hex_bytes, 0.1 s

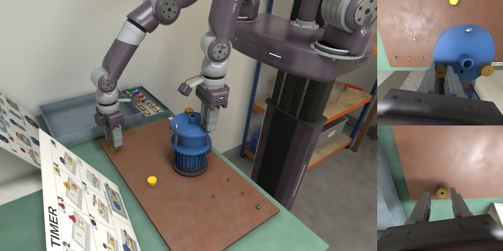R -238 577 739, 0 100 1, 68 0 -74, 44. L 71 435 643, 0 100 0, -41 0 91, 24. Base. Camera 639, 2 57 82, 100 -3 0

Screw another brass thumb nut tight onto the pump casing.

800800800800800800880800800800800800800FF1800800800
